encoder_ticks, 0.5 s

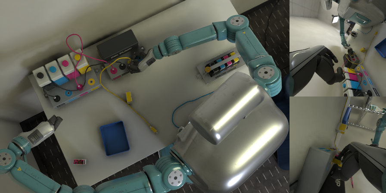R joints 67 32 -80 100 -118 17 110, 549 33 59, 79 39 -48, -42 91 5, 12, tips 17 28 106, 17 66 108, 6 44 73. L joints 124 69 -98 57 -30 100 76, 492 435 322, 35 -35 -87, 19 94 -30, 11, tips 18 -29 106, 17 -65 108, 6 -44 74. Torso joints 258. Base. Camera 184 260 1407, 14 -12 -98, -67 -74 0
2806,2415,1134,3181,703,2236,3300,12,17,28,106,17,66,108,6,44,73,3460,2835,928,2697,1702,3185,2917,11,18,-29,106,17,-65,108,6,-44,74,258,0,0,2048

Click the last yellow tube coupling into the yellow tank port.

2755,2474,1218,3316,612,2320,3375,11,17,28,106,17,65,108,6,43,74,3543,2877,864,3003,1708,3125,3252,10,17,-28,106,18,-65,107,6,-44,74,257,0,0,2048
